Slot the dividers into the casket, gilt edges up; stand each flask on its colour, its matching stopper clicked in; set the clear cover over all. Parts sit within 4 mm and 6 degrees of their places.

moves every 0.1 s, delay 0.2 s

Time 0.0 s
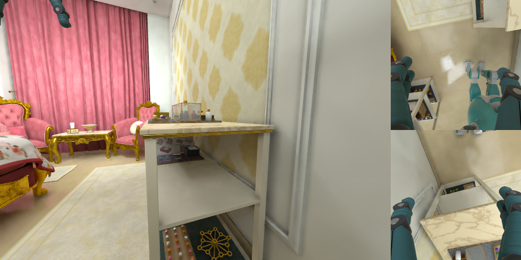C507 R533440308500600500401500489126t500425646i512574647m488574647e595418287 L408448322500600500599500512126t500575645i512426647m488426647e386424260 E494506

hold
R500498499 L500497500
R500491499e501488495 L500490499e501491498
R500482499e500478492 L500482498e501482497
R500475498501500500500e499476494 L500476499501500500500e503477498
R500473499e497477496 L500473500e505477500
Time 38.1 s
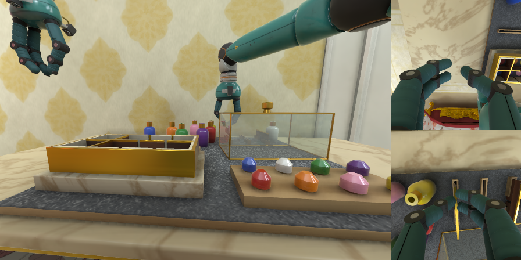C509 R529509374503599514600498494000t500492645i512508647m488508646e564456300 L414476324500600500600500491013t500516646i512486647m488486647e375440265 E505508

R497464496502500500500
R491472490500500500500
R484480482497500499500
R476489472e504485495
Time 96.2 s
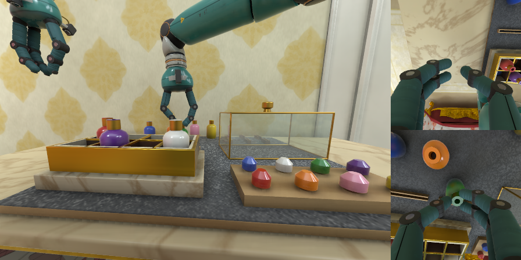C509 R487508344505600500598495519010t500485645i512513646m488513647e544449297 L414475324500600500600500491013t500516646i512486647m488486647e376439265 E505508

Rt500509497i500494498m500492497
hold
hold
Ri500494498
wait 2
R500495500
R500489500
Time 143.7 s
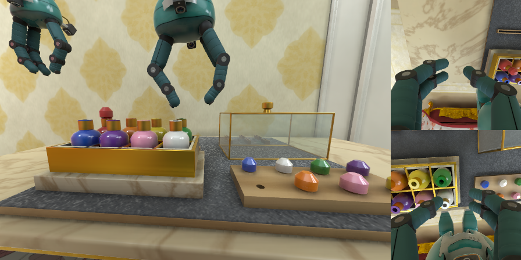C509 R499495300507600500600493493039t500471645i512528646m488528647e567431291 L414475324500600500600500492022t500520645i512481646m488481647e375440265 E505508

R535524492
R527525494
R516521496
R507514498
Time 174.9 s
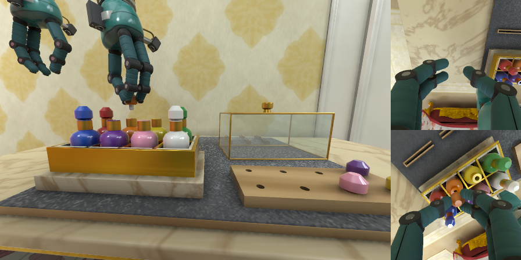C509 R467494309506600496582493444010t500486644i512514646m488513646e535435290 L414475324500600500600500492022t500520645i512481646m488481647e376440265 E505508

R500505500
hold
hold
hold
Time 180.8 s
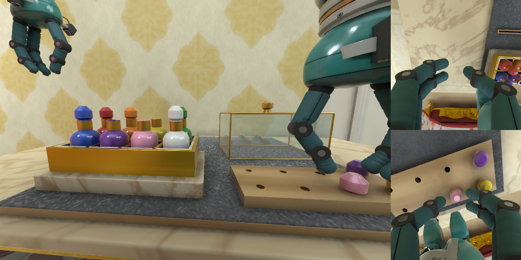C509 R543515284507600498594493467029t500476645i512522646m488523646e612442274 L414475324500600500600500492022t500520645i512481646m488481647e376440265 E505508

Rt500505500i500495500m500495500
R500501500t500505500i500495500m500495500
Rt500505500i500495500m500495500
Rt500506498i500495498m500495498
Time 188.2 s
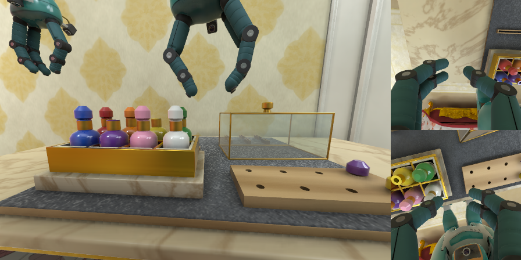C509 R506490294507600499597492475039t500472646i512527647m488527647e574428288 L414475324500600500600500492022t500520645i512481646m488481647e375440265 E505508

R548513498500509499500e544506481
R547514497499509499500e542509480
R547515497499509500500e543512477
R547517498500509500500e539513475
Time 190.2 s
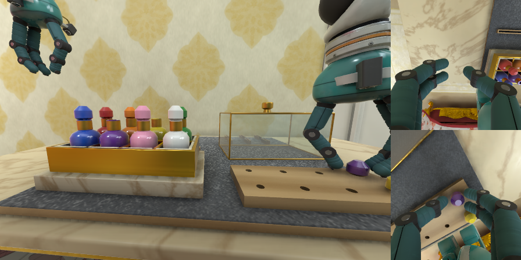C509 R558518295507600495583491444023t500480646i512519647m488520647e621445266 L414475324500600500600500492022t500520645i512481646m488481647e376440265 E505508

Rt500505500i500495500m500495500
Rt500501500i500499500m500499500
R500495500t500513494i500490496m500491496e501494497
R499488500t500525487i500481491m500481492
R492482500500501500500t500533479i500474486m500475487
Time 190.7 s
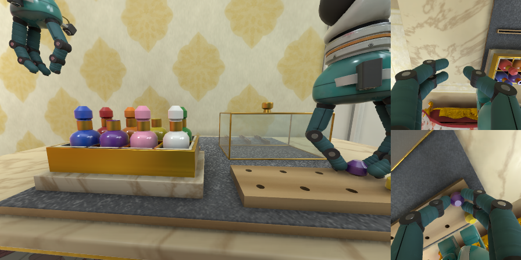C509 R558518295507600495583491444015t500484646i512516647m488516647e621446266 L414475324500600500600500492022t500520645i512481646m488481647e376440265 E505508

R482479501500502500500t500531481m500476488
R469476502501502500500i500474487m500476488
R459475502501503500500
R454475502500504499500e463480526
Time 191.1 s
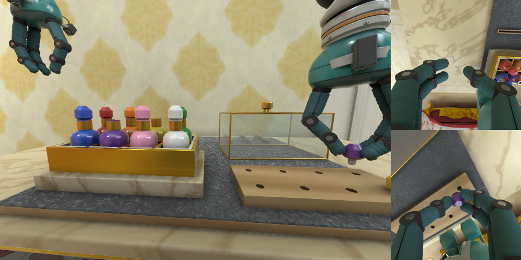C509 R554511295507600495582492443010t500487644i512514646m488514646e618442268 L414475324500600500600500492022t500520645i512481646m488481647e375440265 E505508

R453477502500504499500e459480524
R451479502500504500500e457483522
R450480502500504501500e455486520
R449481503501504501500e455487517
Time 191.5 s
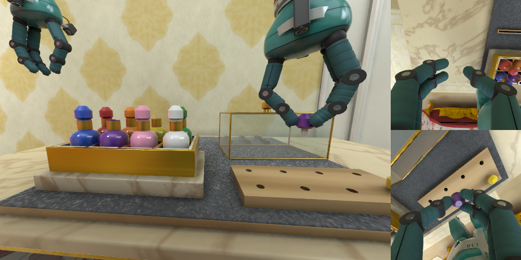C509 R534500295507600495579491439010t500487644i512514646m488514646e602434278 L414475324500600500600500492022t500520645i512481646m488481647e376440265 E505508

R449482502501505500500e453487513
R449483502500505500500e452489510
R449484502500504500500e451490507
R448486502501504501500
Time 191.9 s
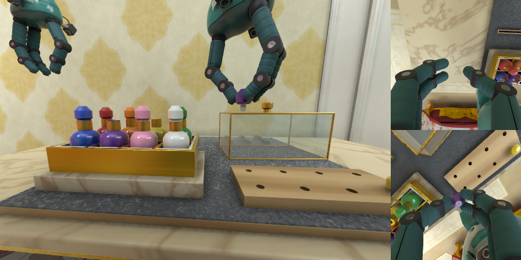C509 R511492296507600495574492434010t500487644i512514646m488514646e582428286 L414475324500600500600500492022t500520645i512481646m488481647e376440265 E505508

R448489502501504501500
R447491502500504500500
R448494502500504500500
R454501501501504501500
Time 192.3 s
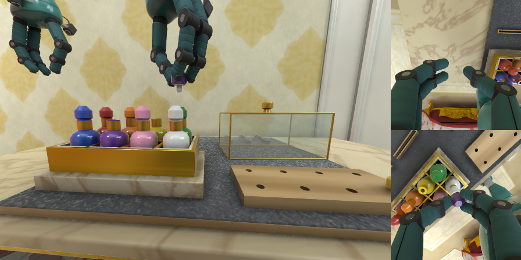C509 R488486296506600494570492429010t500487644i512514646m488514646e559425288 L414475324500600500600500492022t500520645i512481646m488481647e376440265 E505508

R463508501501503501500
R478511501
R490512501
R497508501
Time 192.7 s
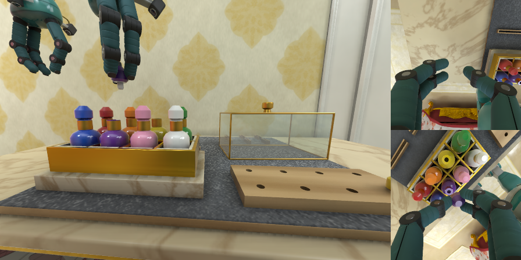C509 R468486296506600494566491425010t500487644i512514646m488514646e539427287 L414475324500600500600500492022t500520645i512481646m488481647e376440265 E505508

hold
hold
R500499500500501500500
hold
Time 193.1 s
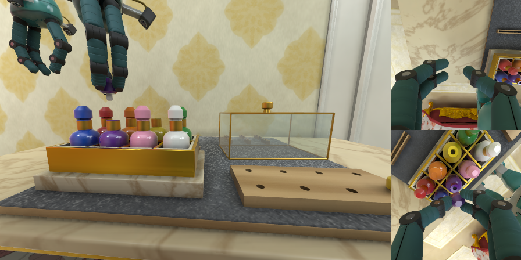C509 R465489296506600494566492425010t500487644i512514646m488514646e536429287 L414475324500600500600500492022t500520645i512481646m488481647e376440265 E505508

hold
R502511501e502501501
R503521502501500500500
R501518501
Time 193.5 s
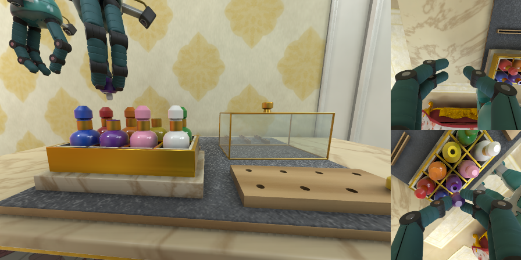C509 R465489296505600494565492425010t500487644i512514646m488514646e536429287 L414475324500600500600500492022t500520645i512481646m488481647e376440265 E505508

R499511499
R499507499
R500505499
hold
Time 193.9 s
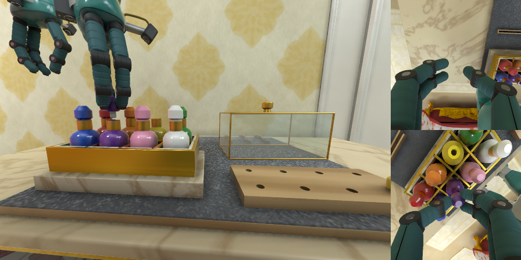C509 R466496297505600495565492424010t500487644i512514646m488514646e537431288 L414475324500600500600500492022t500520645i512481646m488481647e376440265 E505508

R500501500
hold
hold
R500505500
R500509500
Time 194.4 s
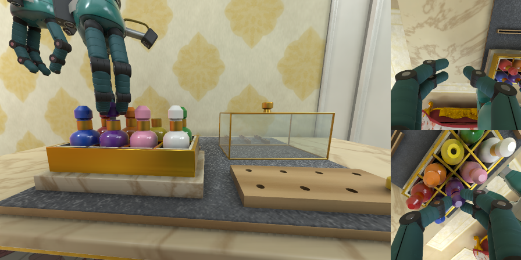C509 R466498296505600494565492424010t500487644i512514646m488514646e537431289 L414475324500600500600500492022t500520645i512481646m488481647e376440265 E505508

R500510500
R500512500
hold
hold
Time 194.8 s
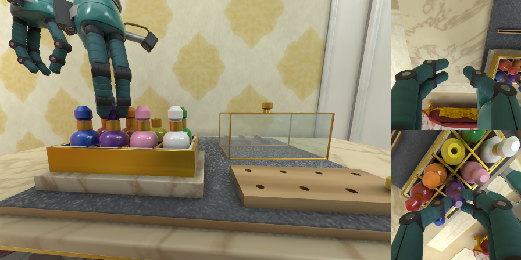C509 R465499297505600495565493424010t500487644i512514646m488514645e537432289 L414475324500600500600500492022t500520645i512481646m488481647e375440265 E505508

R501505500
R501499500
R500496500
R500494500
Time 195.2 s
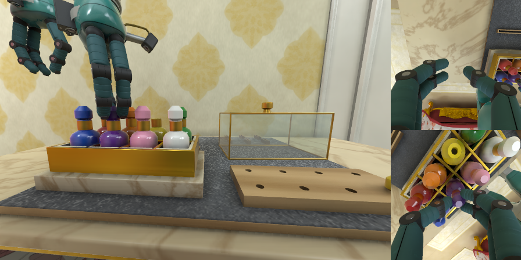C509 R466499297505600494565492424010t500487644i512515646m488514645e537432289 L414475324500600500600500492022t500520645i512481646m488481647e375440265 E505508

hold
R500497500
hold
hold
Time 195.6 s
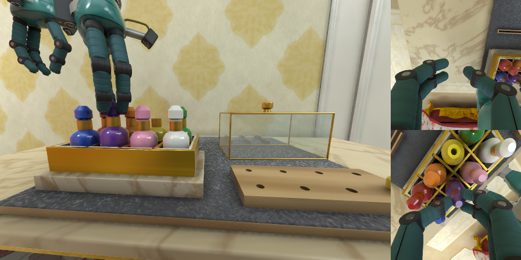C509 R466498297505600494565492424010t500487644i512515646m488514645e537432289 L414475324500600500600500492022t500520645i512481646m488481647e376440265 E505508

R500504499t500523488i500480492m500481492
R501507499t500508497i500493498m500493498
Rt500499500i500501500m500501500
Rt500498500i500502500m500502500
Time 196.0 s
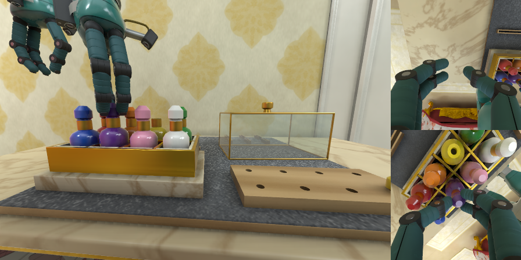C509 R466499296505600494565492424010t500487644i512515646m488514646e537432289 L414475324500600500600500492022t500520645i512481646m488481647e376440265 E505508

Rt500498500i500503500m500503500
Rt500497500i500504500m500504500
R500500500t500488500i500511500m500512500
R500498500t500487500m500510500
R499493500t500491501i500507500
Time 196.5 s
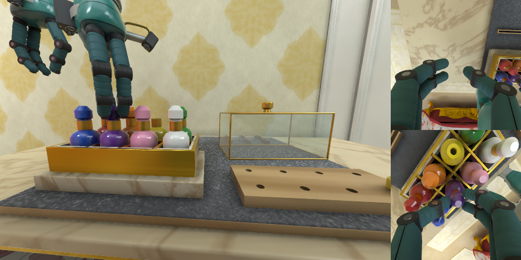C509 R466499296505600494565492424018t500483645i512518647m488517646e537432289 L414475324500600500600500492022t500520645i512481646m488481647e376440265 E505508

R499488500
R500482499
R503479499
R512482498
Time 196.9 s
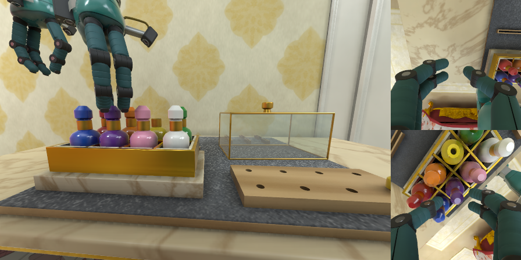C509 R466496296505600495565492424039t500471645i512528647m488527646e537431288 L414475324500600500600500492022t500520645i512481646m488481647e376440265 E505508

R522487497
R535493495
R545498492499500501500e546491501
R549502491
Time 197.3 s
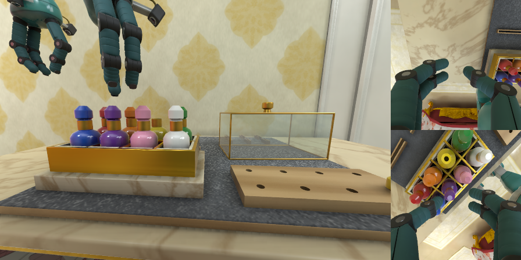C509 R471489295505600495565493424039t500471646i512528647m488527646e543427288 L414475324500600500600500492022t500520645i512481646m488481647e376440265 E505508

R551504491
R550506491499500500500
R550507492
R550509492499500500500e548504489
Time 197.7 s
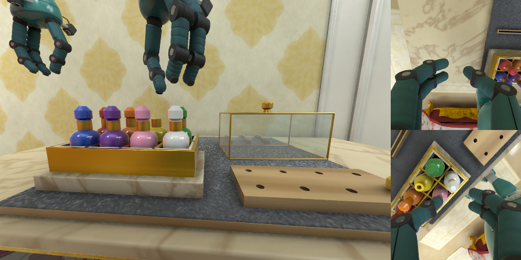C509 R489488293504600494565493425039t500471646i512528647m488527646e564424287 L414475324500600500600500492022t500520645i512481646m488481647e375440265 E505508

R549510491e547505486
R549510490498499500500e545509484
R548511491e546511481
R548513492e545513478
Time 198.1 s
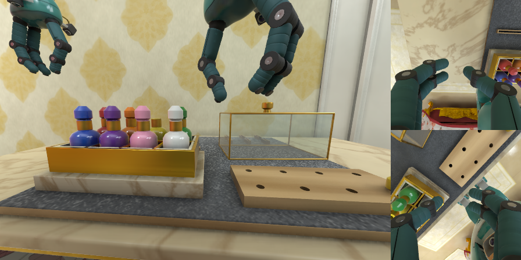C509 R514492289503600494565493424039t500471646i512528647m488527646e587426283 L414475324500600500600500492022t500520645i512481646m488481647e375440265 E505508

R548514491499500500500e543514474
R547516491e542515471
R545518492499500500500e538516469
R540519493
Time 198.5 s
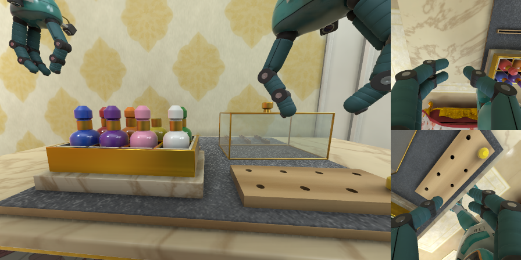C509 R536498285503600493566493425039t500471646i512528647m488527646e607432273 L414475324500600500600500492022t500520645i512481646m488481647e376440265 E505508

R533519493
R521516496
R510513498500500500500
R503507499
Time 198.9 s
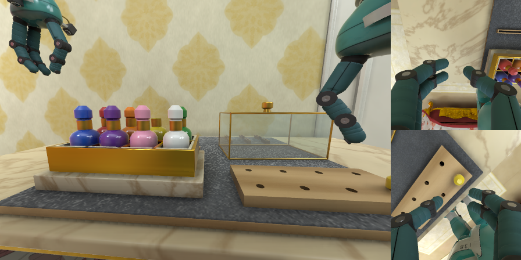C509 R554506282502600492566493425039t500471646i512528647m488527646e622439260 L414475324500600500600500492022t500520645i512481646m488481647e375440265 E505508

hold
hold
R501508504t500505500i500496500m500497501
R502516507i500495500m500496501
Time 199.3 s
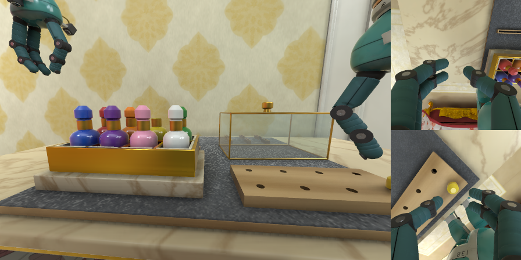C509 R557510282502600492566493425039t500471646i512528647m488527646e624441258 L414475324500600500600500492022t500520645i512481646m488481647e376440265 E505508

R501518505t500505500i500495500m500496500
R500515502t500505500i500495500m500494500
R500510500500500500500t500505500i500495500m500494500
R500505500t500505500i500495500m500495500
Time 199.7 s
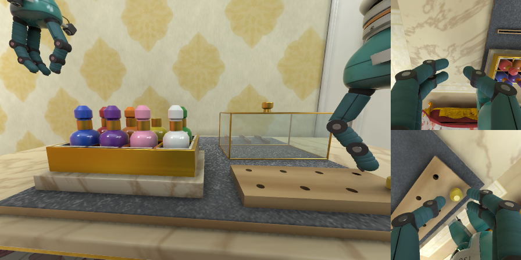C509 R557515284503600492566492425031t500476646i512524647m488524647e624443260 L414475324500600500600500492022t500520645i512481646m488481647e376440265 E505508

R500502500t500505500i500495500m500495500
Rt500505500i500495500m500494500
Rt500505500i500495500
Rt500501500i500495500m500494500
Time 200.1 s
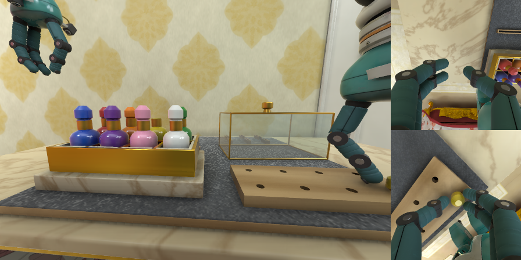C509 R557518284503600492566492425019t500482646i512518647m488518647e624444261 L414475324500600500600500492022t500520645i512481646m488481647e376440265 E505508

Rt500507497i500495498m500494498
Rt500520490i500486493m500485493
R500495500t500531482i500477489m500477488
R498488500t500533480i500476488m500475487
R492482503i500476488
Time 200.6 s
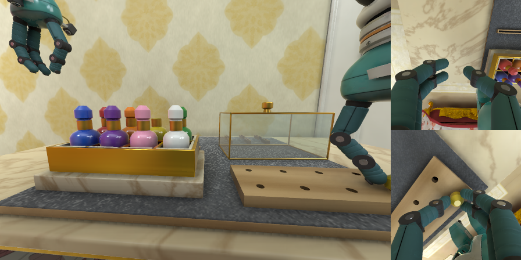C509 R557518284503600492566492425012t500485645i512514646m488514647e624444261 L414475324500600500600500492022t500520645i512481646m488481647e376440265 E505508

R483479506e487487512
R471476510e477483522
R461475513e468482530
R456476515e462484532
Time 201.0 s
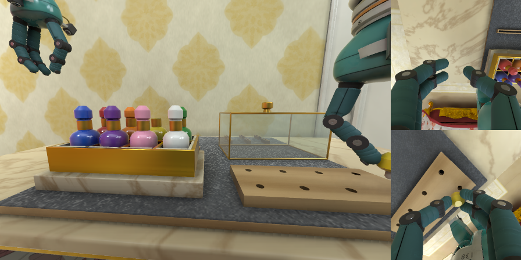C509 R553511285502600492566493425010t500486644i512514646m488513646e621441263 L414475324500600500600500492022t500520645i512481646m488481647e375440265 E505508

R454478516e459485530
R453480516e457486527
R453481516501500500500
R453483515
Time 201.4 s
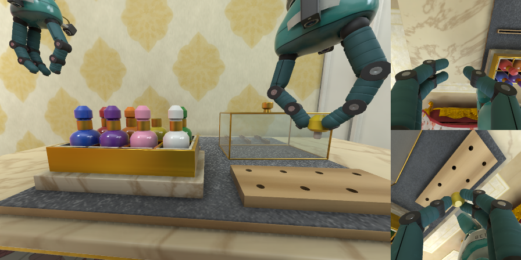C509 R534500291502600492566492425010t500486644i512514646m488513646e605434276 L414475324500600500600500492022t500520645i512481646m488481647e376440265 E505508

R451483516
R451484516
R451486516e451493511
R451488516
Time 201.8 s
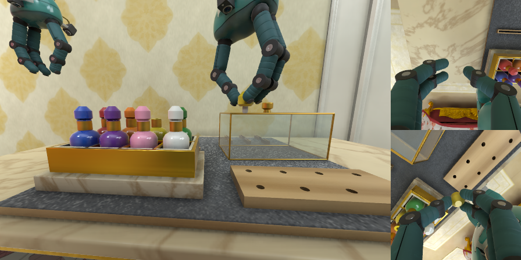C509 R515493297503600492566492425010t500486644i512514646m488513646e585429286 L414476324500600500600500492022t500520645i512481646m488481647e376440265 E505508

R451490516
R454495515
R461500512
R475505508
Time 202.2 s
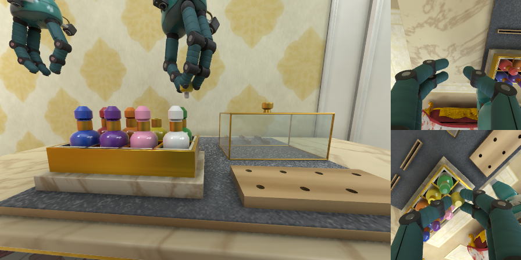C509 R491487304503600491566492425010t500486644i512514646m488513646e562428290 L414476324500600500600500492022t500520645i512481646m488481647e376440265 E505508

R488508504
R497506502
hold
hold
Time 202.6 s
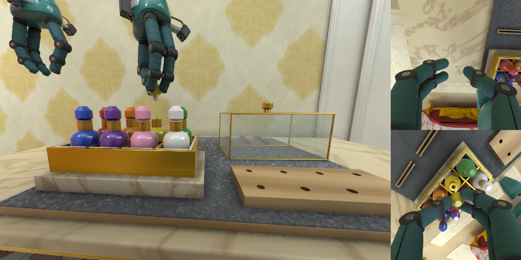C509 R479489307503600491566492425010t500486644i512514646m488513646e550431291 L414476324500600500600500492022t500520645i512481646m488481647e376440265 E505508

Rt500530482i500475488m500475487
R500502500
R501511501500500499500
R502520502
